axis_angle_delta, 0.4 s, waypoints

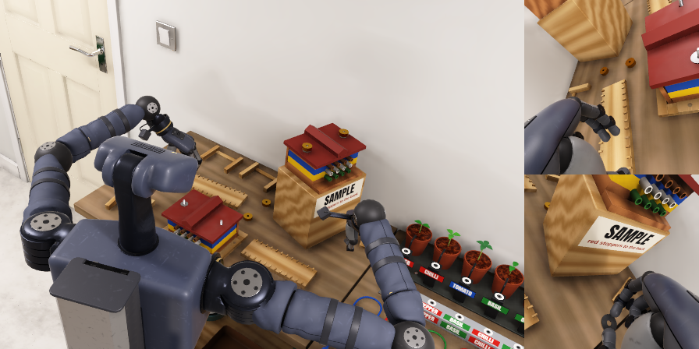R 431 -405 133, 2 -1 -100, 99 16 2, 7, tips 18 31 106, 18 62 109, 7 45 64, -10 42 57, -22 41 52. L 626 140 94, 0 0 -100, -14 99 0, 40, tips 15 -20 124, 24 -74 125, 6 -75 125, -10 -40 66, -22 -39 59. Base. Camera -672 -394 1153, 78 17 -61, 26 -96 7

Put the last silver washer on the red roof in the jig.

right position: -1.4 15.2 1.1; rotation: 0.02 0.06 1.00 18.5; gripper: 0.0; thumb: 0.0 0.3 -0.1; index: 0.1 -0.4 -0.2; middle: 0.0 0.0 0.0; ring: 0.0 -0.1 0.1; little: 0.1 -0.1 0.0
left position: 0.0 0.0 0.0; gripper: 4.0; thumb: 0.0 0.0 0.0; index: 0.0 0.1 0.0; middle: 0.0 0.0 0.0; ring: 0.0 0.0 0.0; little: 0.0 0.0 0.0
base: 0.0 0.0 0.0
